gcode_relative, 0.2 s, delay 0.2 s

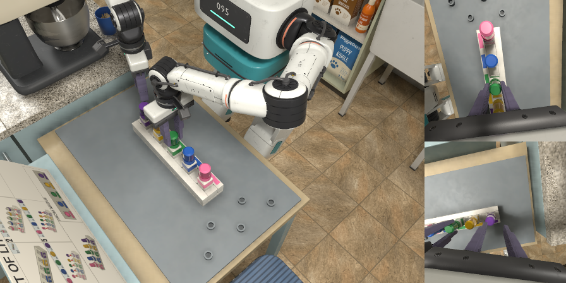R 399 -69 188, 1 0 -100, -34 -94 0, 46. L 411 91 128, 1 0 -100, 100 0 1, 31. Base. Camera 745 640 1019, -38 -43 -82, -76 66 1

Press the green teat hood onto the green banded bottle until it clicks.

T2 G91 G1 X0.2 Y-0.4 Z10.0 A0.0 B0.0 C0.0 S21.5
